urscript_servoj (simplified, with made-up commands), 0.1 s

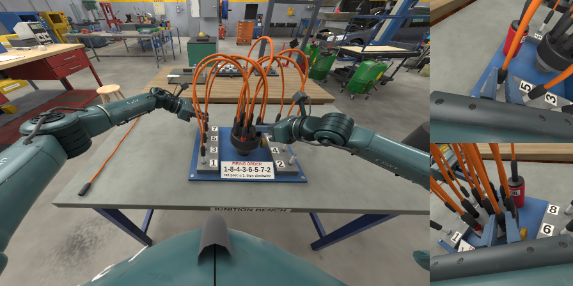R joints 55 63 -58 123 -128 42 31, 520 -164 156, 71 50 -50, 57 -82 -2, 16. L joints 83 22 -93 47 -34 52 -76, 662 44 109, 21 -83 -52, -97 -24 0, 15. Torso joints 327. Base. Head 0 43. Camera 113 0 460, 73 0 -68, 0 -100 0
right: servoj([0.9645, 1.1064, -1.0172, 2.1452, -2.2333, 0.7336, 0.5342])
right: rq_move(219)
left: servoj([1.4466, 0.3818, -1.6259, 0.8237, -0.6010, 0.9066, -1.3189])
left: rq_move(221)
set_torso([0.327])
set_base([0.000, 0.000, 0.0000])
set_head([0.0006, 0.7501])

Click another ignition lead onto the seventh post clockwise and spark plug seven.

right: servoj([0.9623, 1.1035, -1.0129, 2.1499, -2.2562, 0.7393, 0.5526])
right: rq_move(255)
left: servoj([1.4481, 0.3839, -1.6262, 0.8281, -0.6007, 0.9036, -1.3171])
left: rq_move(255)
set_torso([0.329])
set_base([0.000, 0.000, 0.0004])
set_head([-0.0010, 0.7495])
